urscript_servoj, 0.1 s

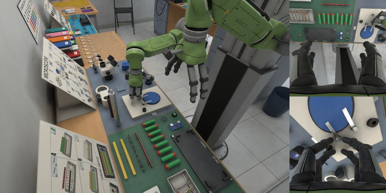R joints -9 -10 27 74 145 109 97, 440 -140 44, 2 0 -100, 54 84 1, 21, tips 19 -18 146, 18 20 146, -18 16 146, -18 -13 145. L joints -15 -50 93 75 105 165 -150, 369 121 298, 0 0 -100, 0 -100 0, 126, tips 18 74 147, 18 -74 147, -18 -74 147, -18 74 147. Torso joints 840. Base. Camera 649 419 614, -30 -65 -70, -91 42 0
servoj([-0.1606, -0.1763, 0.4650, 1.2958, 2.5295, 1.9004, 1.6973]) # right
rq_move(212) # right
set_thumb([0.019, -0.018, 0.146]) # right
set_index([0.018, 0.020, 0.146]) # right
set_middle([-0.018, 0.016, 0.146]) # right
set_ring([-0.018, -0.013, 0.145]) # right
servoj([-0.2629, -0.8730, 1.6220, 1.3147, 1.8334, 2.8722, -2.6169]) # left
rq_move(0) # left
set_thumb([0.018, 0.074, 0.147]) # left
set_index([0.018, -0.074, 0.147]) # left
set_middle([-0.018, -0.074, 0.147]) # left
set_ring([-0.018, 0.074, 0.147]) # left
set_torso([0.840])
set_base([0.000, 0.000, 0.0000])

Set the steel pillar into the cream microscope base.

servoj([-0.1604, -0.1849, 0.4773, 1.3063, 2.5189, 1.9216, 1.6867]) # right
rq_move(216) # right
set_index([0.018, 0.018, 0.147]) # right
set_middle([-0.018, 0.017, 0.146]) # right
set_ring([-0.018, -0.020, 0.146]) # right
servoj([-0.2668, -0.8577, 1.6185, 1.3033, 1.8304, 2.8755, -2.6073]) # left
rq_move(5) # left
set_thumb([0.018, 0.069, 0.147]) # left
set_index([0.018, -0.068, 0.147]) # left
set_middle([-0.018, -0.068, 0.147]) # left
set_ring([-0.018, 0.068, 0.147]) # left
set_base([0.000, 0.000, 0.0002])
